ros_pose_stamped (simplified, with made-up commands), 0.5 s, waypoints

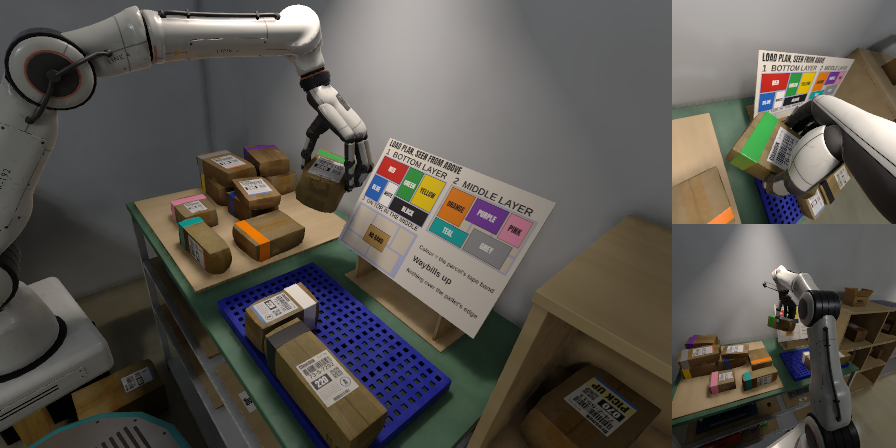R 687 -219 291, -11 18 -98, 46 -87 -21, 93, tips 22 8 177, 30 122 178, 5 122 178, -18 122 173, -38 125 156. Base. Camera 67 -735 625, 68 53 -51, 65 -76 8
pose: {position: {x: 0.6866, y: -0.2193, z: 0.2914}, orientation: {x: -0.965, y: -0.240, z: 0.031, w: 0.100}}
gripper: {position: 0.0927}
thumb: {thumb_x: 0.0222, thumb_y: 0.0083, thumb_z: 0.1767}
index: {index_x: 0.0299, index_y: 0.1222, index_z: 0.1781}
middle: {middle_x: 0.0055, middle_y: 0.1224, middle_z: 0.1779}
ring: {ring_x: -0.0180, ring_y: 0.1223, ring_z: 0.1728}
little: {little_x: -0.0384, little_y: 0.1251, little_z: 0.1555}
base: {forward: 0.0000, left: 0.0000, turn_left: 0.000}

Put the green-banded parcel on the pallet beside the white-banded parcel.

pose: {position: {x: 0.5816, y: -0.3764, z: 0.2285}, orientation: {x: -0.999, y: -0.017, z: 0.018, w: 0.048}}
gripper: {position: 0.0778}
thumb: {thumb_x: 0.0219, thumb_y: 0.0288, thumb_z: 0.1757}
index: {index_x: 0.0298, index_y: 0.1116, index_z: 0.1780}
middle: {middle_x: 0.0056, middle_y: 0.1150, middle_z: 0.1771}
ring: {ring_x: -0.0179, ring_y: 0.1195, ring_z: 0.1728}
little: {little_x: -0.0390, little_y: 0.1285, little_z: 0.1543}
base: {forward: -0.0003, left: -0.0002, turn_left: 0.000}
